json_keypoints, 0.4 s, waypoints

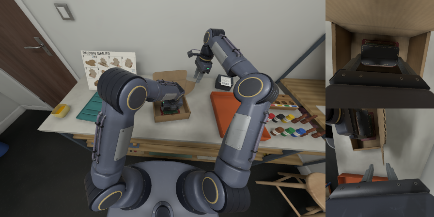R 607 -183 231, -2 10 -99, 99 16 0, 36. L 505 -33 64, 29 5 -96, 17 -98 0, 104. Base. Camera 48 2 649, 61 3 -79, 4 -100 0
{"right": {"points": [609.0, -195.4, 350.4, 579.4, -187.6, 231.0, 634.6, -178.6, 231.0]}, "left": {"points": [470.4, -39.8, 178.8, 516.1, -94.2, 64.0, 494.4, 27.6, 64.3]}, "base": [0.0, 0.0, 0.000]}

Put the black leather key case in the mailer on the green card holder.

{"right": {"points": [608.9, -194.3, 350.7, 579.1, -186.7, 231.3, 634.4, -177.6, 231.3]}, "left": {"points": [469.5, -38.4, 158.8, 514.5, -87.8, 44.3, 494.7, 23.4, 44.2]}, "base": [-0.2, -0.3, 0.000]}
